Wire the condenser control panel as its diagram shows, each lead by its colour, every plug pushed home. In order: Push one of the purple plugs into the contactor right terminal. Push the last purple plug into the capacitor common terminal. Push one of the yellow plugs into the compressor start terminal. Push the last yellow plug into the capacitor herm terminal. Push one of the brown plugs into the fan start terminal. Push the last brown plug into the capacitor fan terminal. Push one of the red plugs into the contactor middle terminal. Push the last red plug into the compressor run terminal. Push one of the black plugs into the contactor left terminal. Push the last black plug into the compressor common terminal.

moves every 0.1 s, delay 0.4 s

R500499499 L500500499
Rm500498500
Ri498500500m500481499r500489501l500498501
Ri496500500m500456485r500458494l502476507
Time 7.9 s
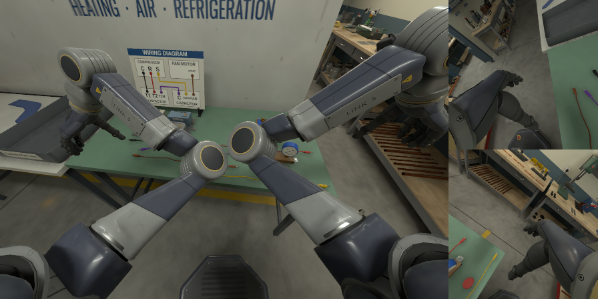C548 R599563319498599512600502499096t515488623i521606624m504606625r487607622l472604602e516562309 L405579331502600510596495527096t515512623i521394624m504394625r487393622l472396602e487571302

Ri495500500m502446462r502437467l506446496
Rm502461457r503451448l507440468
Ri498500500m502484470l505463455
Rl501490466
Rm500499494
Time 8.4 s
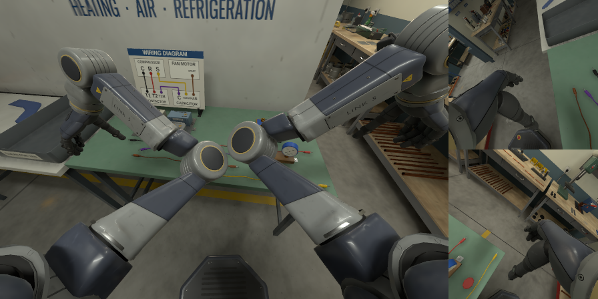C548 R599563319498599512600502499085t515488623i518605624m504570616r487575619l473587608e516562309 L405579331502600510596496527096t515512623i521394624m504394625r487393622l472396602e487571302

Rm500500496r500500498l500502495
Rr500501496l501501497 Lm500502500
Rr500501496 Li498500500m500519499r500511501l500502501
Rr500500498l500500499 Li496500500m500544485r500542494l502524507
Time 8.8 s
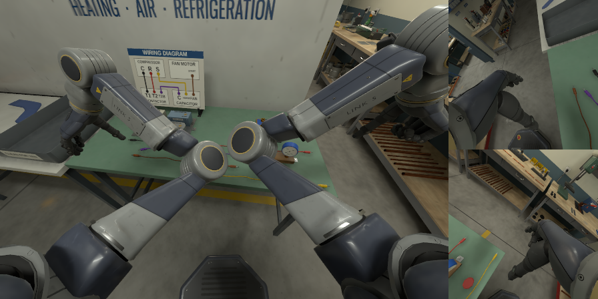C548 R599563319498599512600502499072t515488623i515605624m506544578r490539571l479538564e516562309 L405579331502600510596496527096t515512623i521394624m504394625r487393622l472396602e487571302

Rr500500499 Li495500500m502554462r502563467l506554496
Lm502539457r503549448l507560468
Li498500500m502516470l505537455
Ll501510466
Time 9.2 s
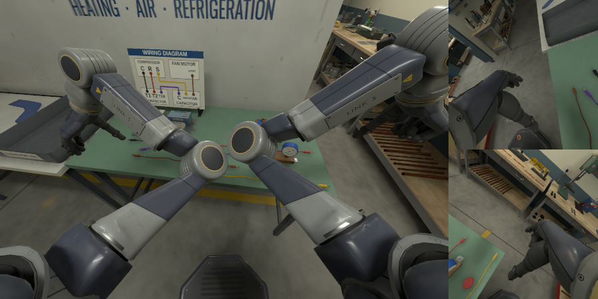C548 R599563319498599512600502499072t515488623i515606624m506544575r490540567l479539560e516562309 L405579331502600510596496527096t515512623i520394624m504407625r487402622l472398604e487571302

Lm500501494
Rt500501500i500499500 Lt500499500i500501500m500500496r500499495l500499494
R504497503502500495500t500509502i500492502 L496496503503502504500t500491501i500509501
R510492511505499488500t500513501i500488501 L489491510507504511500t500486501i500512501
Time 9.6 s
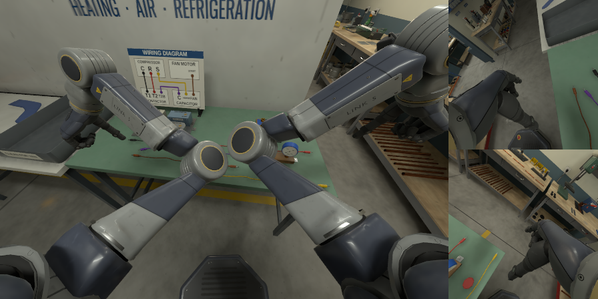C548 R599563319498599512600502499072t515488623i515606624m506544575r490540566l479539560e516562309 L405579331502600510596496527071t515512623i516395624m506456579r490460572l479463569e487571302

R514488520507497482500t500514499i500485496 L485488519510507517500t500486499i500515495
R516485528509496477500t500511495i500488493 L482487526513510521500t500488493i500514489
R515484534511495474500t500511488i501487483 L481485530515512524500t500487485i500513483e493537491
R514483537513493472500t501511484i501489486 L481483533515513527500t501490485i501511488e489542489
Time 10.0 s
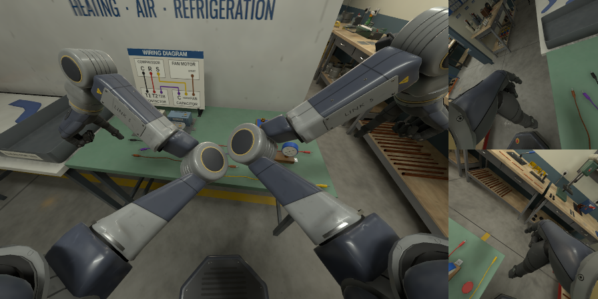C548 R601562321504599514600496499064t515493624i515600625m506544575r490540566l479539560e516563309 L404578332497599513597499525062t515506624i515401625m506456575r490460566l479461560e487572302

R513482537513491470500t501510487i501490491 L481481534516514528500t501489489i501510494e487541487
R512482537513489469500t501512493i501492498 L483480534516516528500t500495497i500499500
R509483536513488470500t500509497i501493498m500500498r500500499l500500499 L485480531515516528500t500490497i501507497m500500498r500500498l500499499
R507484535513487471500t500503499i500497500m500499500r499500500l501500500e523542484 L487481530514517528500t500497499i500504500m500501500r500501500l500499500
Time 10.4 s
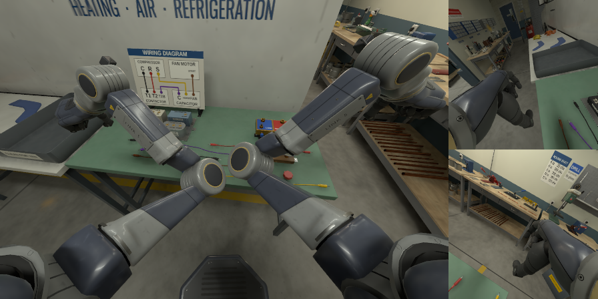C548 R609555335536589529592461503036t516511616i516579612m506544575r490540566l479539560e516576307 L394572346469589534595528512033t516487614i516421610m506456575r490460566l479461560e486583299

R505487532511485472500r499500500 L490482527513517527500t501498499
R502489528510484474500t500500501m500500501r500500501 L493483523512516525500i500500501m500500501r500500501
R499491524509485476500t500501500i500498500r501500500 L496485519510515523500t500499500
R497494521507485478500t501511497i502488496m500500498r500501498l500500498 L499487515508514521500t501492498i502510496m500500498r500499498l501500499
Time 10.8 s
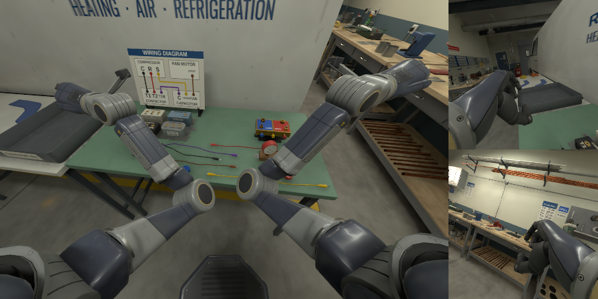C548 R615546353564557552565424505018t517523606i517569606m506544574r490540566l479539559e523596301 L387562362449560562577564502020t516477606i517429606m506456574r490460565l478461559e478600294

R494497517505485481500t500501500i500500501m500501500r500500499l499500500 L502489511505514519500t500499500i500501500m500499500r499500500l501501500
R491500513503485484500i499504501m500500501l500500501 L505492508502513516500t500501501i499498501m500500501r500500501
R488502509500485487500m500500501r500500501l500500501 L508496504500513513500i499495502m500500501r500500501
R486505506497486490500 L510497500498512512500
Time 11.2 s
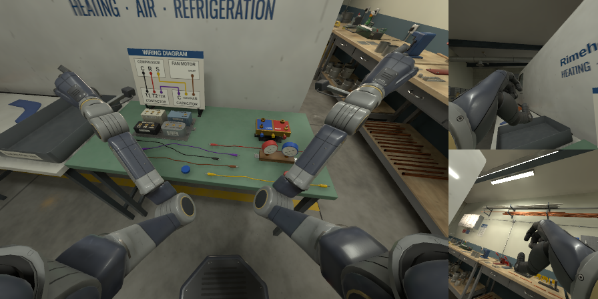C548 R615540367565523573530405504017t517524606i517568607m506543574r490540566l479539560e536611294 L385553373449529581548588499017t517476606i517431607m506457574r490460566l478460560e463613289

R484509503495486491500 L512501497497512511500
R482512500494486492500 L514505494496512510500
R481515496493486493500 L515508490494512509500
R480518492492486493500 L516510487493512509500
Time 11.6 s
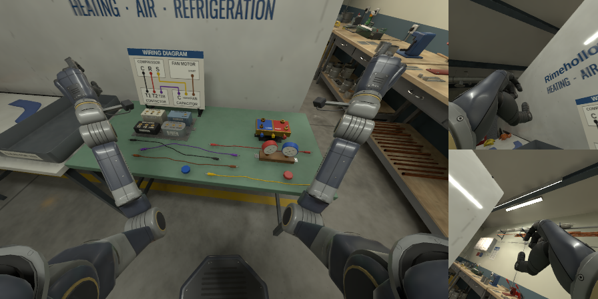C548 R610540373550509586506400506017t517525606i517569608m506543575r490540566l478539560e558621284 L388550377461517591526596493016t517475606i517431608m506457575r490460566l479461560e441621281

R479521487489486494500 L518513483492512508500
R478523484487486495500 L519516479490512507500
R478525480485487495500 L519518475487511507500
R479526476483488495500e535482462 L519520472485511507500
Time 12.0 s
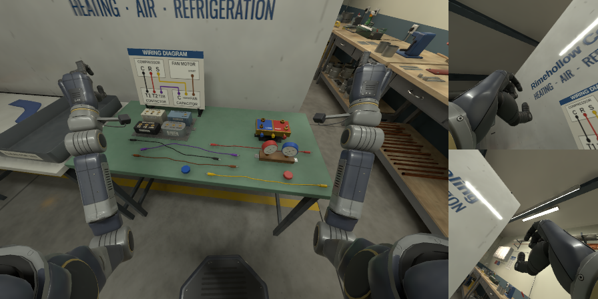C548 R601546373533512594492402516017t517525606i517570608m506543574r490540566l478539560e578623271 L395552374475519595509598483017t517475607i517431608m506457574r490460566l479461560e421623268

R479527474482489495500e531480464 L520521470484511507500e467478459
R480527473482490496500 L519521468483509506500e472477462
R483523474483491497500 L516520470484508505500e479479468
R486520477485493497500 L513517474486507504500e485482474
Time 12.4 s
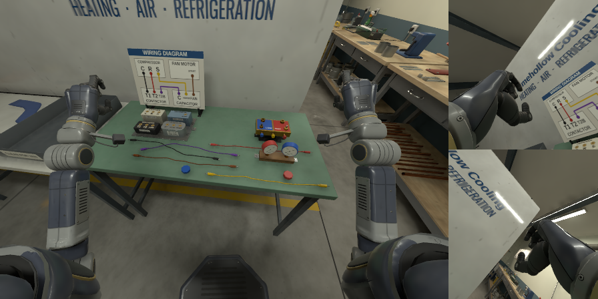C548 R590558366516530594480407532017t517525606i517570608m506543574r490540566l478539560e594619254 L404560365488532594494594467017t517475607i517431608m506457574r490460566l479461560e405620252

R491513484490495498500 L509511482491504503500e490487483
R496505493 L504504492496502502500e495494494
Le498497500
hold
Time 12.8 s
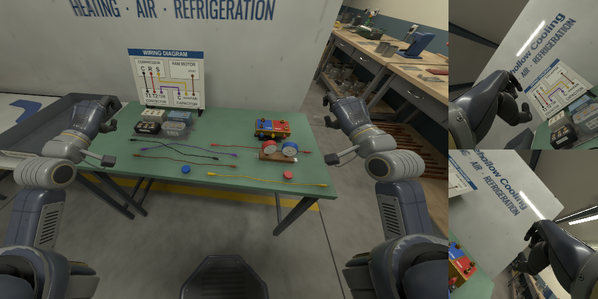C548 R582570355505552585469420551017t517525606i517570608m506543574r490540566l478539560e604612240 L412571352496553585480583448017t517475607i517431608m506457574r490460566l479461560e394612235

hold
hold
hold
R501498498 L500498498
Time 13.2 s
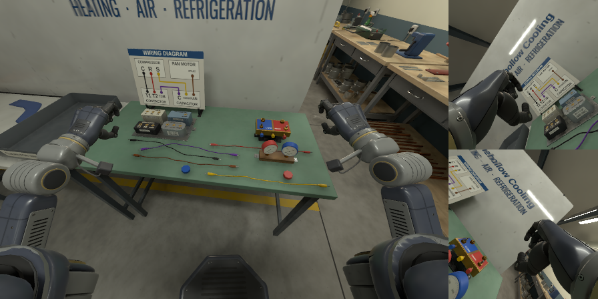C548 R580573352503557582467423555017t517525606i517570608m506543574r490540566l478539560e606610236 L414573349497558582477579444017t517475607i517431608m506457574r490460566l479461560e391609231

R501498498 L500498498
hold
hold
B501502499
B503509498
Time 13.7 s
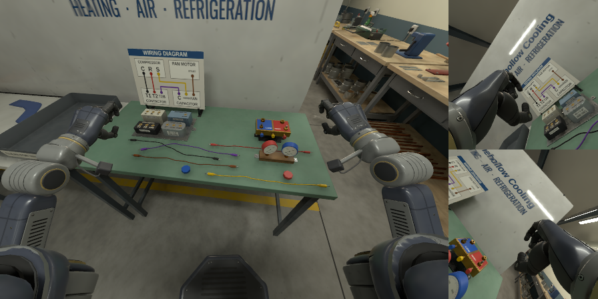C548 R580573351503557582467423555017t517525606i517570608m506543574r490540566l478539560e606610236 L414573348498557582477579444017t517475607i517431608m506457574r490460566l479461560e391608231

B507518496
L496501500 B511528493
B514536491
B517544490
B520550488
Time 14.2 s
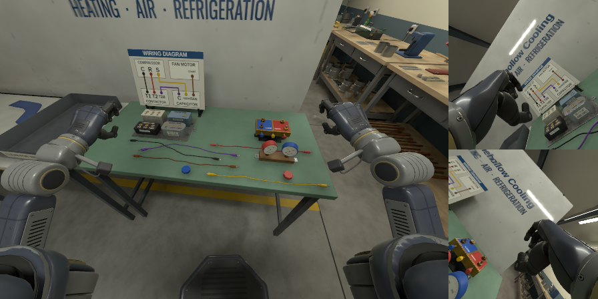C548 R580573351503557582467423555017t517525606i517570608m506543574r490540566l478539560e605610236 L413572348497557582477579444017t517475607i517431608m506457574r490460566l479461560e390608231

B522555487
B523558486
B524560485
B524561485
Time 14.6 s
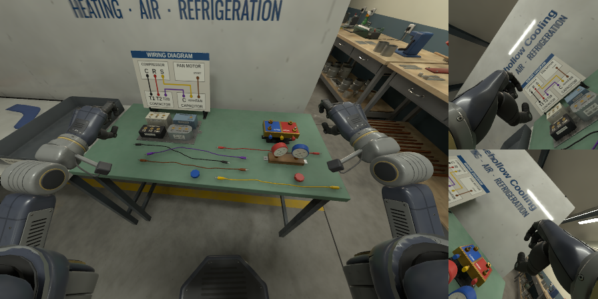C548 R580573352503557582467423555017t517525606i517570608m506543574r490540566l478539560e605610237 L413572348497557582477579444017t517475607i517431608m506457574r490460566l479461560e391608231

B524560486
B523558486
B521554487
B519549488
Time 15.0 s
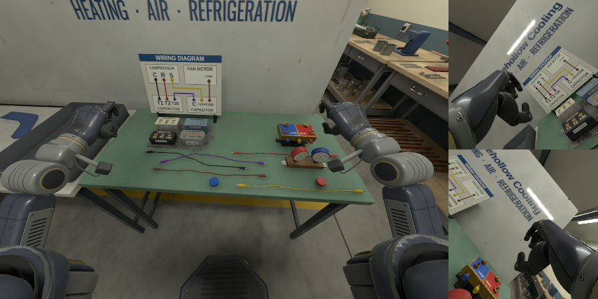C548 R580573352503557582467423555017t517525606i517570608m506543574r490540566l478539560e606610236 L413573348497557582477579444017t517475607i517431608m506457574r490460566l479461560e391608231

B517543489
B514536491
B511528493
B507519496
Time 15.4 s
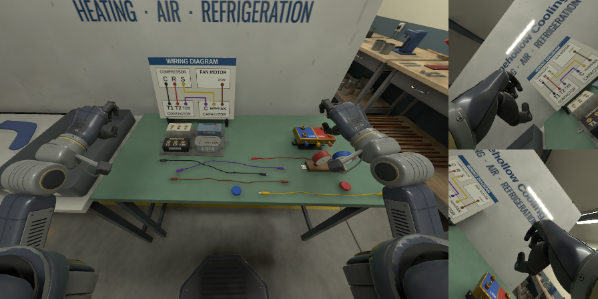C548 R580573351504557582467423555017t517525606i517570608m506543574r490540566l478539560e607610236 L414573348498558582477579444017t517475607i517431608m506457574r490460566l479461560e392608230

L503498498 B503509498
hold
hold
hold
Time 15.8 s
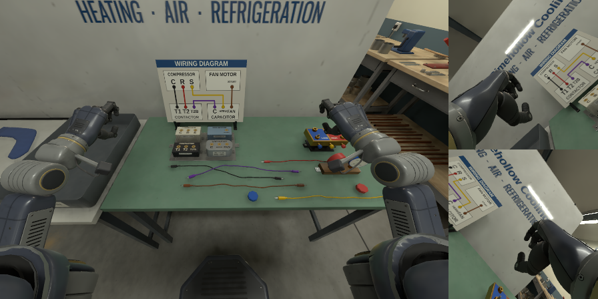C548 R580572351504557582467423555017t517525606i517570608m506543574r490540566l478539560e607610236 L414573348498558582477579444017t517475607i517431608m506457574r490460566l479461560e392608230

hold
hold
hold
hold
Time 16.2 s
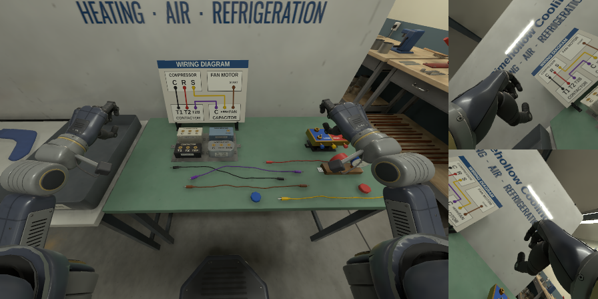C548 R580573351503557582467423555017t517525606i517570608m506543574r490540566l478539560e606610236 L414572348498557582477579444017t517475607i517431608m506457574r490460566l479461560e391608231

hold
R490503498497498501500
R478507499494495503500
R468511501492493505500
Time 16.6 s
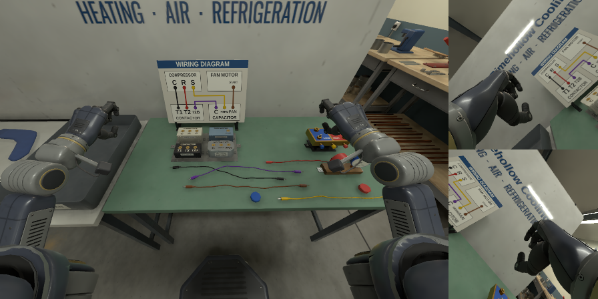C548 R580573351503557582467423555017t517525606i517570608m506543574r490540566l478539560e606610236 L413573348498558582477579444017t517475607i517431608m506457574r490460566l479461560e391608230

R461515502489492505500
R456519501487491506500
R452520501486491507500e502496527
R447522500485491506500e500496532
